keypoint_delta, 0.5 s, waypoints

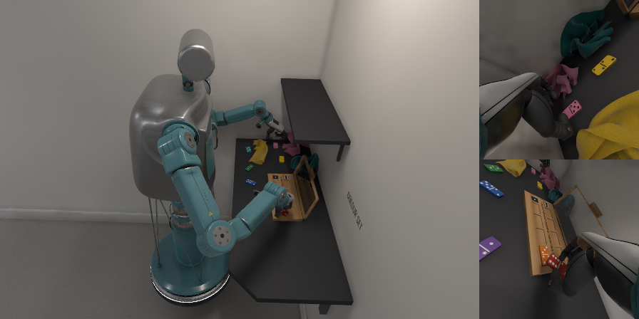R 201 914 821, 0 100 -1, 68 0 73, 11, tips 17 28 106, 18 64 108, 6 44 64. L 226 919 1362, 0 99 10, -100 0 7, 23, tips 16 -20 106, 17 -72 107, 6 -44 74. Base. Camera 961, 2 61 79, 100 -3 0

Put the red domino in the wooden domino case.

R513502615496501516505501483t500501499i501496498m500500500 L500500499500500501500500501t500500500i500500500m500500501 B500500500
